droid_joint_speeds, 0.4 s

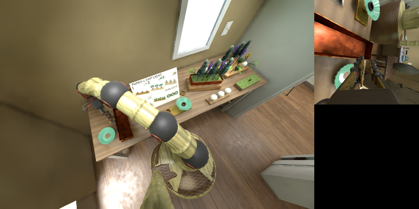R joints -47 51 15 58 13 104 105, 371 454 161, -66 -39 -64, -56 -31 77, 15. Torso joints 244. Base. Camera 41 186 896, 46 -11 -88, -21 -98 1

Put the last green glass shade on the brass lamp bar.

[0.10, 0.44, -0.18, -0.44, 0.44, -0.01, 0.53, 0.89, 0.000, 0.000, 0.000, 0.000]
